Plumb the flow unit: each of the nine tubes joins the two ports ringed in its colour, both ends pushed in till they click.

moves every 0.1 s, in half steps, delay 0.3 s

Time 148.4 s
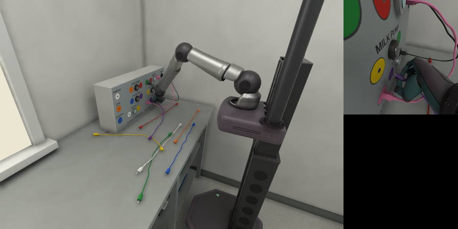C527 R471642574452585523544500590003t520534606i518558607m507545563r490543556l478542550e521533490

R493498502
R493496502
R493492502t502514492i503487493
R492488501t502517490i503485491
R490486503t502520488i504482489
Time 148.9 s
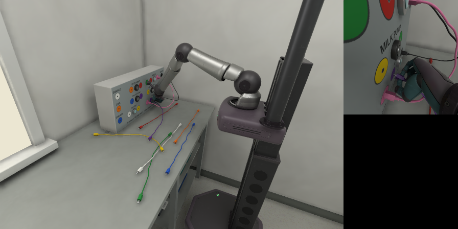C527 R470642575453585523544500590003t519534606i518558607m507545563r490543556l478542550e521533491

R488482503t503522485i505480486
R483482502t504525483i505477484
R480482500t504527480i506475481
R476480499
R469484502
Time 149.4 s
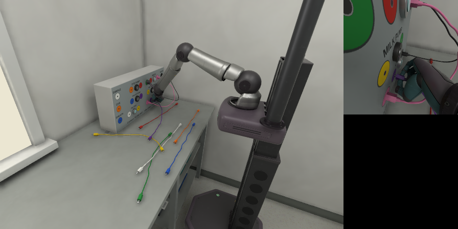C527 R469641575453585523545500590002t518534606i518558607m507545563r490543556l478542550e522533492

R465486504t505526481i506474480
R458490503t506528479i507472478
R454492501
R459492494
R460492493
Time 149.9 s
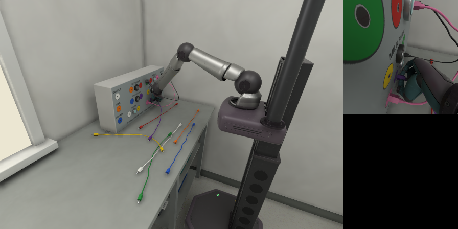C527 R468640576454585523546500589002t515536605i518560608m507545563r490543556l478542550e523533494

R460490493t508525481
R465488494
R479494502502494504500e495504496
R491500508e495504494
R494502511502494504500e493506492
